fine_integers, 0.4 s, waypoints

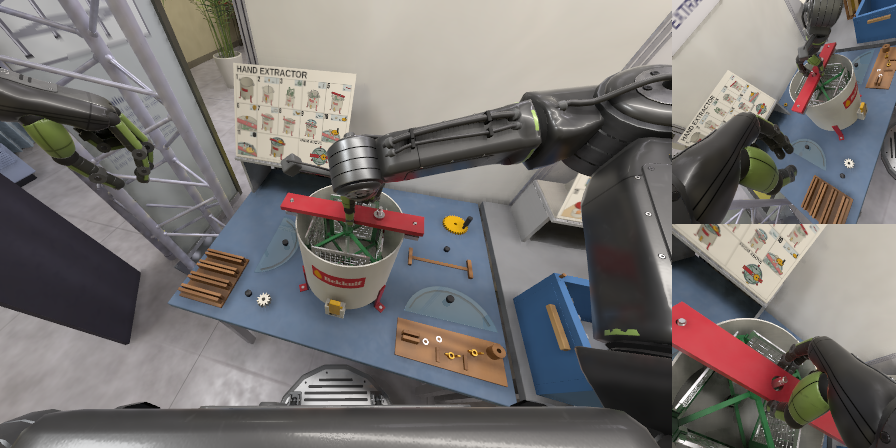R 446 -40 1025, 0 -2 -100, 96 -26 0, 41, tips 16 17 124, 24 73 126, 7 73 125, -10 43 56, -22 41 51. L 359 299 1194, 0 0 -100, -64 77 0, 15, tips 15 -32 124, 23 -62 125, 6 -62 125, -10 -40 66, -22 -39 60. Base. Camera 100 2 1397, 64 0 -77, 0 -100 0
44644,-4018,102542,24869,18984,-140,4134,1576,1687,12428,2445,7307,12558,668,7335,12502,-1035,4295,5611,-2183,4147,5112,35855,29920,119367,10697,-29507,-57,1454,1536,-3219,12388,2315,-6165,12521,615,-6181,12519,-980,-4028,6590,-2169,-3859,5988,0,0,0

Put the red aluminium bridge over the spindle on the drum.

44444,-4018,101942,24847,18966,-171,2696,2178,6291,10628,2109,4814,11775,469,5039,11700,-1072,4253,5559,-2097,4041,5276,35879,29862,119370,10696,-29508,-72,1492,1542,-3115,12382,2313,-6170,12520,622,-6263,12534,-981,-4030,6574,-2137,-3849,5924,-18,25,2
